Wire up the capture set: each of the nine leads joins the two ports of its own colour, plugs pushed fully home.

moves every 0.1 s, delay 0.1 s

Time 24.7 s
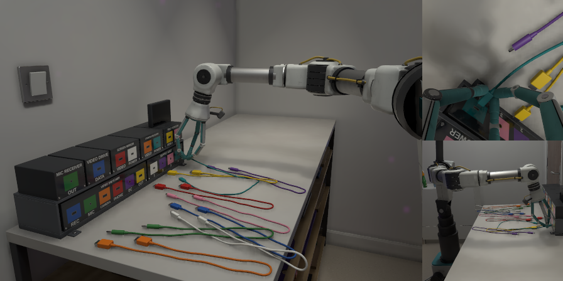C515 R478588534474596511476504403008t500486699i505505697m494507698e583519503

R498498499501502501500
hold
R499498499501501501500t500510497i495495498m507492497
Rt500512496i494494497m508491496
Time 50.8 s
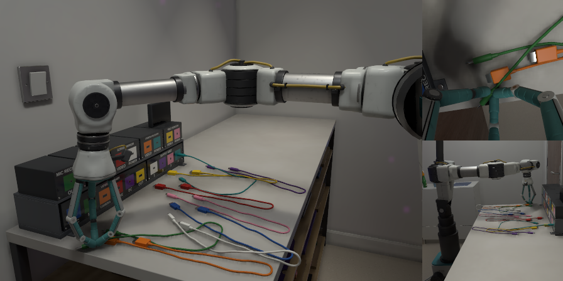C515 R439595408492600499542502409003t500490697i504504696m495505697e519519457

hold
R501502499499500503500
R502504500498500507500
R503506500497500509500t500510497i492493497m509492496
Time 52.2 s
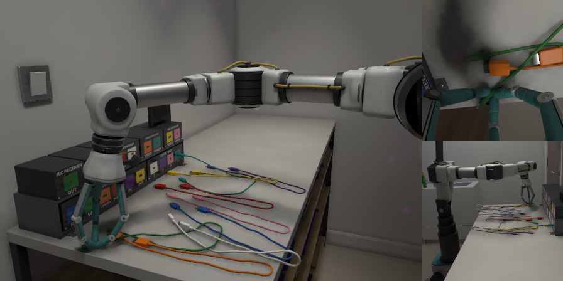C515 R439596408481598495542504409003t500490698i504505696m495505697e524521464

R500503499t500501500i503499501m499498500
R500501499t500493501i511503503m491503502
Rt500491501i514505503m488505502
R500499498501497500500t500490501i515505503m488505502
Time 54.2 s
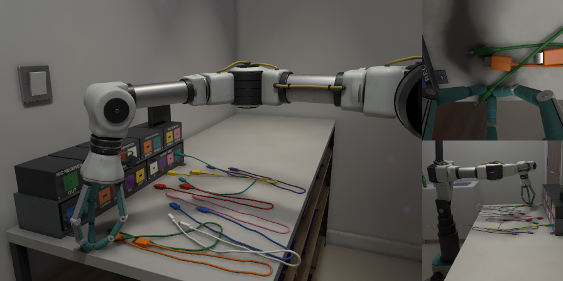C515 R438596406480598496549506413008t500483699i506503697m493503699e523521463

Ri499500502m505499500
hold
Rt500499500i499500502
Ri499500501
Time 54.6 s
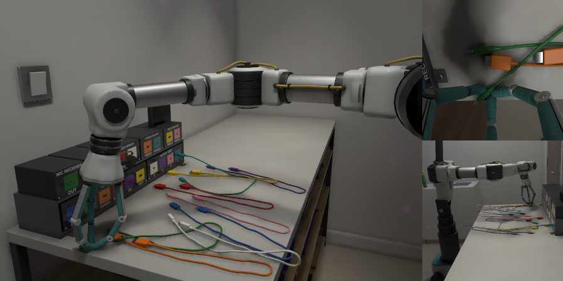C515 R438596406481598495550506413007t500481699i504502698m493502699e523521463

Ri499500501
Rt500502500i499500500m504500499
Rt500507498i493497498m510496496
Rt500512497i488494495m516493494
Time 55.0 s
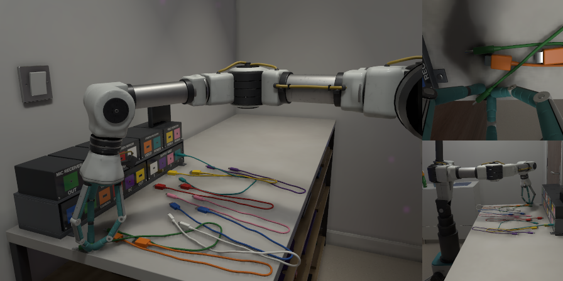C515 R438596406480598495550506413007t500481699i503502698m493502699e523521463

Rt500512497i488493495m516492494
Ri488493495m516493494
hold
hold
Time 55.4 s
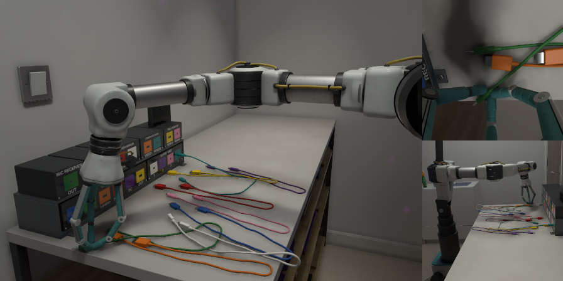C515 R438596406480598495550506413004t500484698i502502697m494501698e523521463

hold
hold
hold
hold
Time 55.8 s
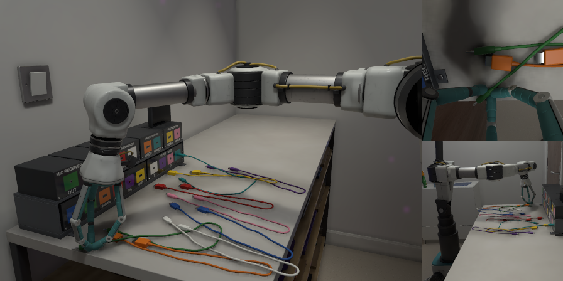C515 R438596406480598495550506413004t500484698i502502697m494501698e523521463

R501504501
R501499500500501499500
R501497497502505498500
R500497493503509497500t500509497
R500497489505513498500t500510497
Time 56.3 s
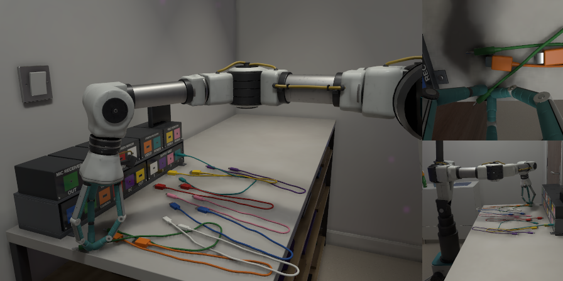C515 R438596406482598497547506412004t500484698i503502698m495501699e522520461

R501497489506516500500t500506498i492495497m511495496
R501498489508517502500
R502499489510517503500
R501499487512517503500
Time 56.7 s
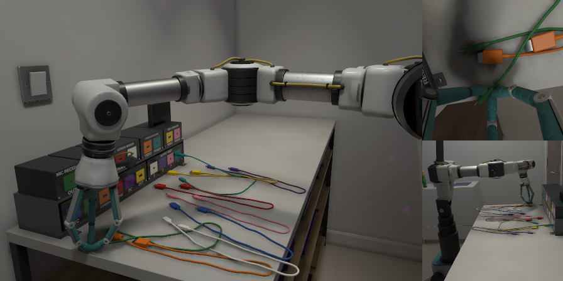C515 R438595404482598507531513406004t500484698i504502698m495502699e518517455

R501499487513517503500
R501499487513516503500
R501500489514515502500
R501499490513511501500
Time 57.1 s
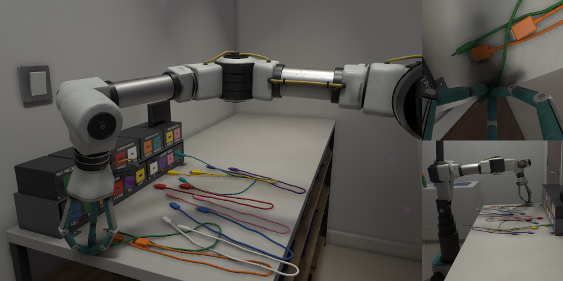C515 R438595401482595525511527404004t500484698i504501698m495502699e513514443

R501499493512507501500
R502499495509503500500
hold
R501499499502500500500
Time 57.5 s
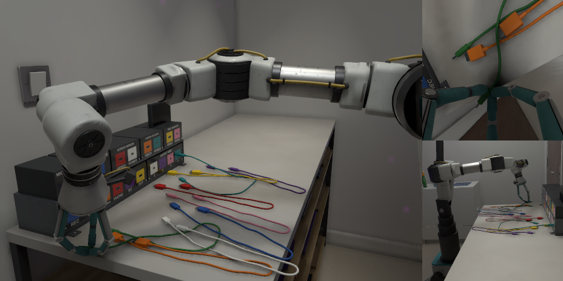C515 R439595400484591539503540408004t500484698i504501698m495502699e510512435

hold
hold
R501500499498497503500
R502501499497495505500
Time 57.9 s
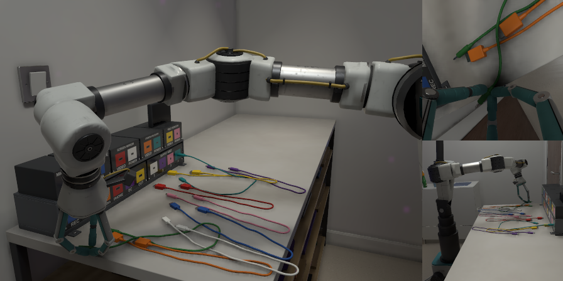C515 R438595400484591539503540408004t500484698i504501698m495502699e511512436

R503503500
R502505499
R501507499
R500508499
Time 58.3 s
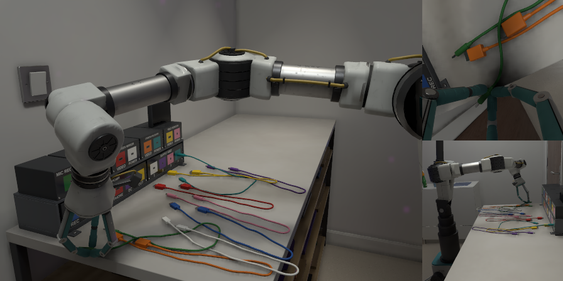C515 R439596400478591536506538408004t500484698i504501698m495501699e512512440

R500509499t500508498i490496497m512494495
R499511500500500500500t500510497i489496497m514494494
R499510500t500512496i489496497m516493493
Rt500513496i490497498m516494493
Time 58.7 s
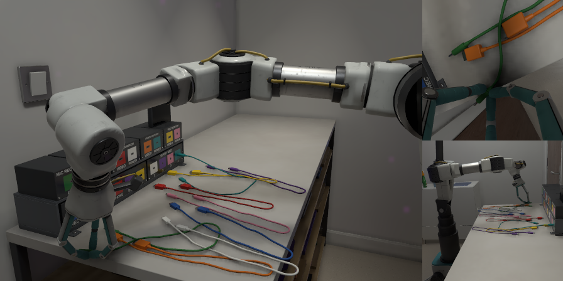C515 R439597399478591536506538408005t500482699i502498696m494500699e512513439

Rt500512496i491498498
Ri489496497
hold
hold
R500503501e500499500
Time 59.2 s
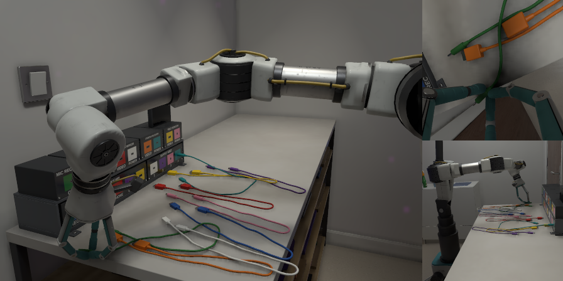C515 R439598399478590536505538408005t500482699i501498695m494499699e512513439

R500499501
R499496500
R499495499
R500497499t500511497
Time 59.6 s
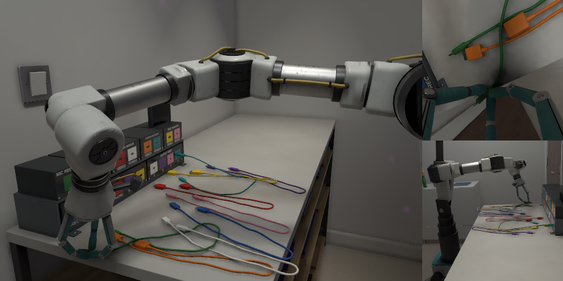C515 R438597399478591536506538408004t500483698i503500697m495501699e512512439

R501500498t500509498i490496497m513494495
R501503498t500506499i492497498m511495496
R501505499i492497497
R501508499t500507498i491497497m512495495
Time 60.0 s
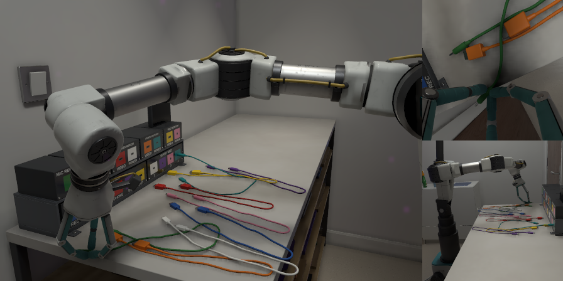C515 R438597399478591536506538408004t500483699i503499697m495501699e512512439

R500510499t500510497i490497497m514494494
Rt500511496i490496497m515494493
Rt500513496m516494493
Rt500513496i490498498
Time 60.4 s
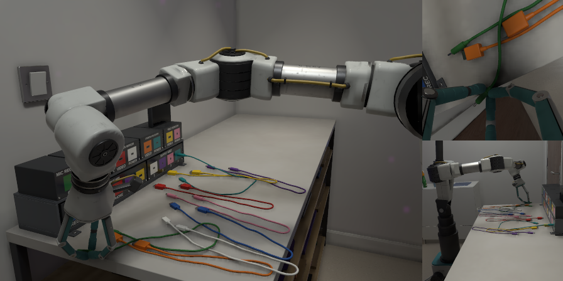C515 R438598399478590536505538408005t500481699i502498695m495499699e511512438

R500508500
Ri491498498
hold
hold
R500503500
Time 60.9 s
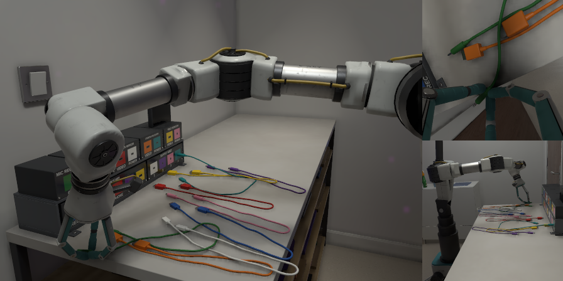C515 R438598399478590536505538408006t500481699i501497695m494499699e511513438

R500498500
R499496499
R500495498i489496497
R500497497
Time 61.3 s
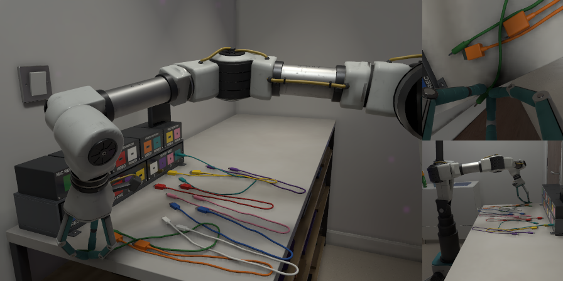C515 R438597399478591536506538408004t500483699i502499697m495501699e512512438

R501500497t500509497i490496496m513494494
R501503498t500507498i492497497m511495495
R501505499
R501507499
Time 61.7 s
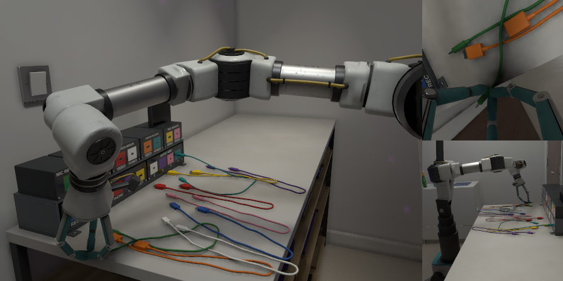C515 R438597399478591536506538408004t500484698i503500697m495502699e511512438

R501509499t500508498i490496497m512493495
R500508499t500509497i489495496m514492494
Rt500511497i488494495m516491493
hold
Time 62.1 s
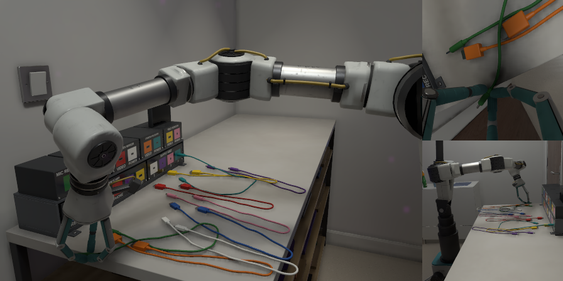C515 R438598398478590536506538408004t500483698i502500697m495502700e511513438

hold
R500499500t500512497i487493495m517491492
R500491501
R501482503499500500500i486493494
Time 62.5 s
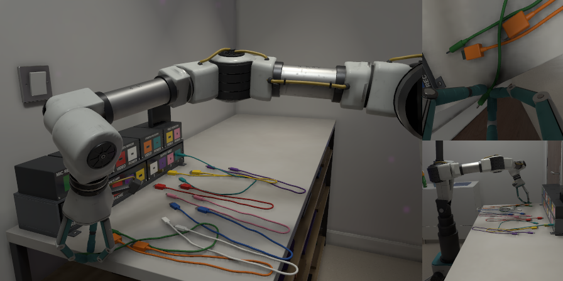C515 R438598398478591536506538408003t500484698i502500697m495502700e511513438

R503474508498501501500t500509497i489494495m515492493
R506474518494506502500t500507498i491496497m512493494
R507480530490511504500
R507486537487515505500
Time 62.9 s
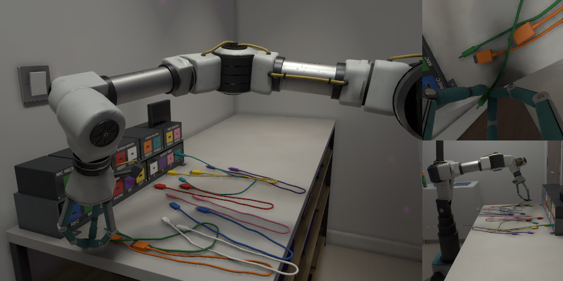C515 R439590403478592532500533406004t500484698i502501698m495503700e515509446

R507490539485516506500
R506493538485517506500
R504496538485517506500
R503497540486516506500
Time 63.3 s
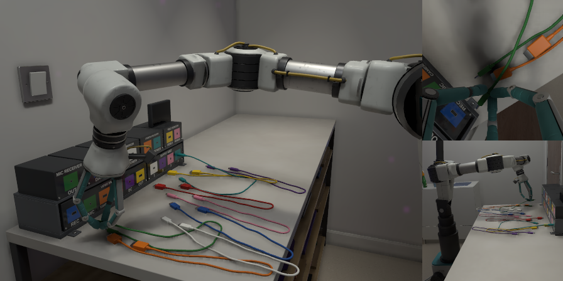C515 R441588416476595520479515403004t500484698i502501698m495503700e523510462

R502498541487514505500
R499498536491510503500
R497501527
R496501515
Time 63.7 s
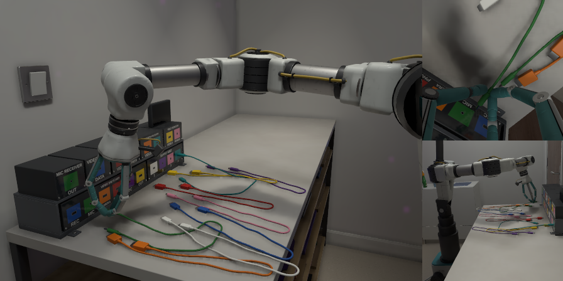C515 R441587428474596512467503406004t500484698i502501698m495503700e530513472

R497500506500500501500
hold
hold
hold
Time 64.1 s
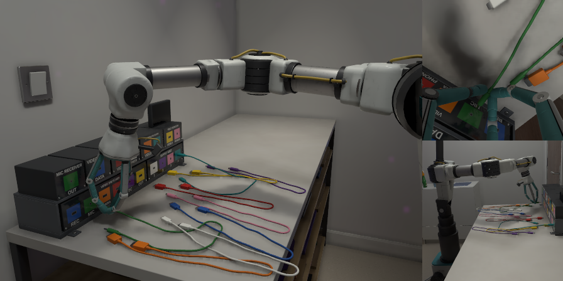C515 R440588431474596511466502406004t500484698i502501698m495503700e532514473

R497499500500501500500
R493499502
R491500503
R491500503
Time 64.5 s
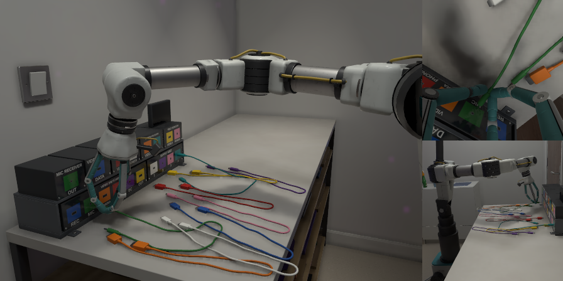C515 R438588431474596511465502406004t500484698i502501698m495503700e531514473

R493499502
R494498501
R495498501
R496499501
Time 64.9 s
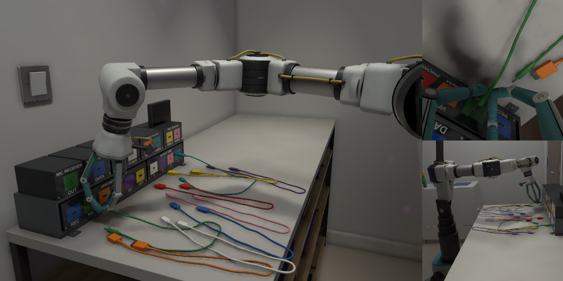C515 R435588432474596511465502406004t500484698i502501698m495503700e530514472

R497499501
R498498500
R498497500t500508498i490495496m513493494
R497497500t500509497i488494495m515492493
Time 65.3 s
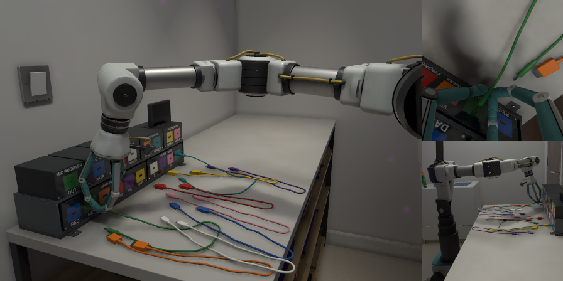C515 R435588433474596511465502406004t500484698i503501698m495503700e530515471

Rt500511496i486493493m516491492
Ri485492493m517490491
R499498500
hold
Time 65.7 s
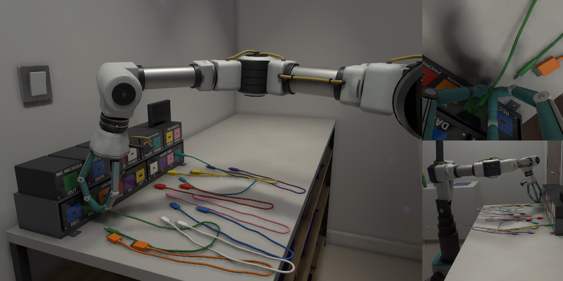C515 R434588433474596511465502406003t500485698i504501698m496503699e529514471

Rm516490492
hold
R498499501t500515495i480489491m521487489
R497499501501500502500t500516495i479489490m523487488
R496499502t500516494i478489489
R495499502501500503500
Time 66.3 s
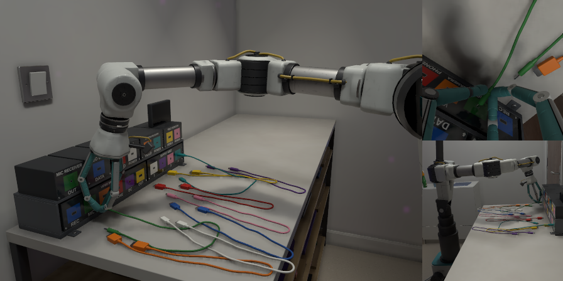C515 R434588433473596512465502406003t500485698i504501698m497502699e529515471

R494499503502500503500
R494500503502500503500
R494499503502500503500
R493499503501500503500
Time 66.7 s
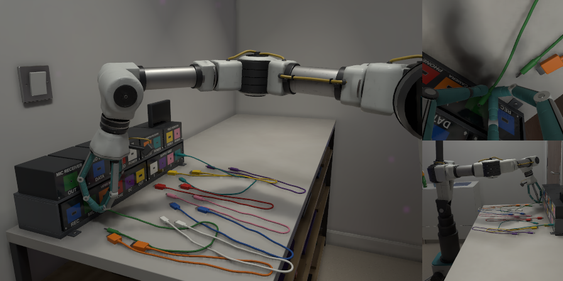C515 R433588433471595513465502406003t500486697i505501698m498503699e530514471

R493499503501500503500
R493499503t500515495
hold
Rt500514496i473488488
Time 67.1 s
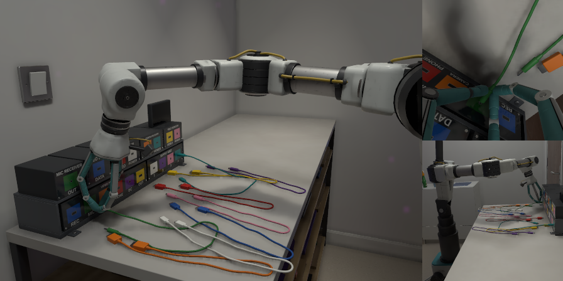C515 R432587434469594514465502406004t500486697i508502699m501502698e530514471

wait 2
R495500503t500517494i467486484m523485486
R495498503t500518493i465485482m524484485
hold
R495498503t500518494i464486482
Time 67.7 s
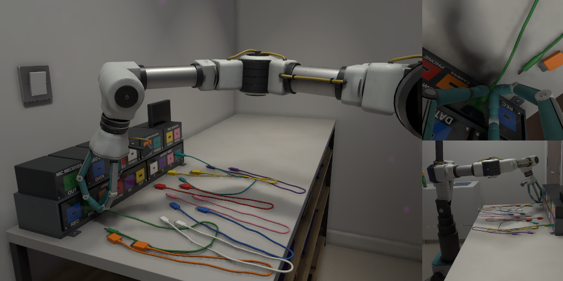C515 R431586434469594514465502406001t500489695i508501699m501501697e530514471

Ri469485484m523485486
R498500502t500517494i468485483m524485485
Rt500517494
hold
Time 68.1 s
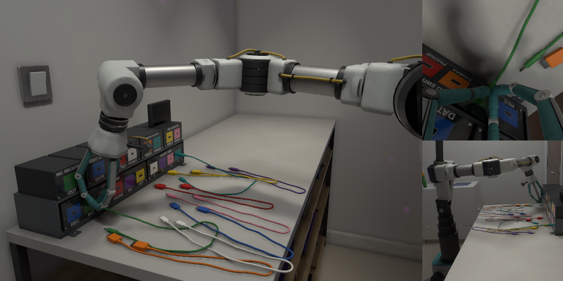C515 R431586434469594514465502406001t500489696i508501699m501501697e529514471

R499502501
R499504501
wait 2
R499503501m524485486
R499502501
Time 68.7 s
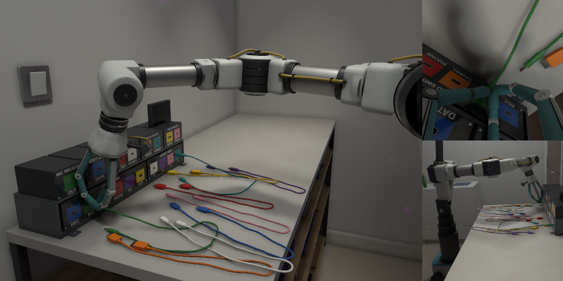C515 R431586434468594514465502406001t500489696i508501699m501501697e530514471

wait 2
R500501501t500515495i471487485m520487488
R501500500t500505499i486495493m505495495e501498501
Rt500494502i504506499m488505501
R502500500t500490504i510509501m482509503
Rt500489504m481511504
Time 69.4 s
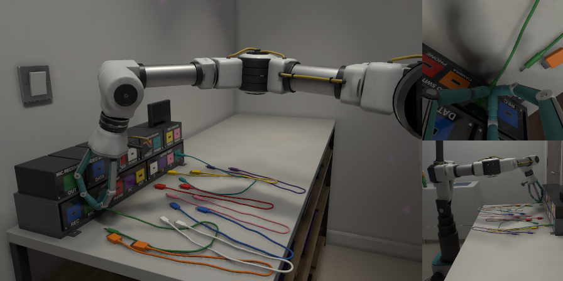C515 R431586434468594514465502406009t500484698i510505698m497503696e530513472

R500499499500500499500m480510503
R500499498501497498500t500499500m479509503
R501500497501493496500m478509504
R502501497502490495500m477509504
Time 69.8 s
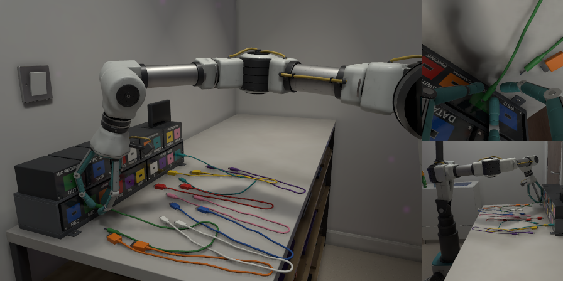C515 R432586434469594513469503405024t500479700i517510700m490509697e530513472

R502502497502489494500m478508504
R502502497502489494500m480506503
R502502497501490494500m483503502
Rm487501501
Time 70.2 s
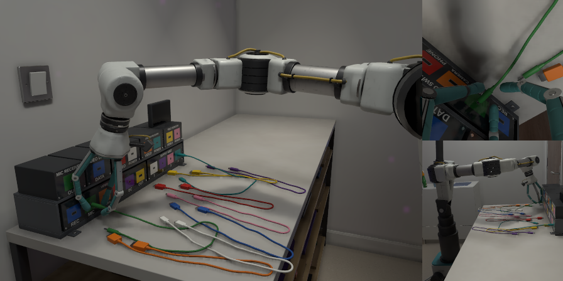C515 R434587433473596511482507402033t500479700i517510700m476514701e529513471

Rm491500501
Rm495500501
Rm497499501
Rm499499500
Rm500498500
Rm501498500
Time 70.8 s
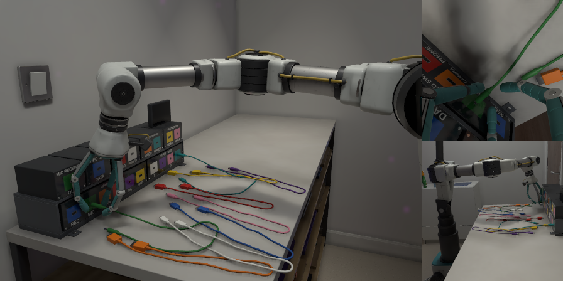C515 R434587433474596510484507401033t500479700i517510700m475513701e529514471

R500499501m502497500
R500499502t500505500i495497500m506497499
Rm507497499
Rt500505500i495497500m507497499
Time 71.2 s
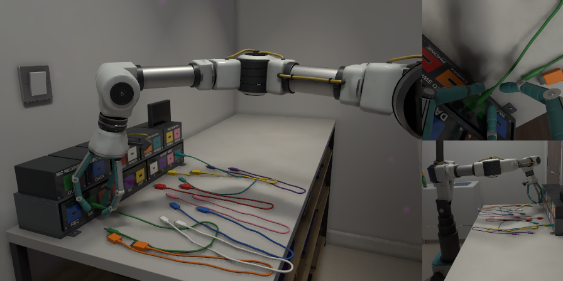C515 R434588434475596511484507401024t500483700i514508700m481510700e529514471

Rt500505500i495497500m506498500
Rt500505500i495497500m506497500
Rt500501500i495497500m505497500
Rt500499499i494496499m505497499
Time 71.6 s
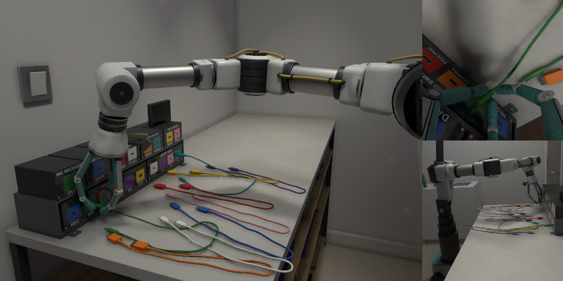C515 R434588434475596511484507402014t500486700i510506700m488507700e529514471

Ri494496499m505497499
Ri494496499m505497500
Ri495496499m504498500
Rt500500501i495496499m504498500
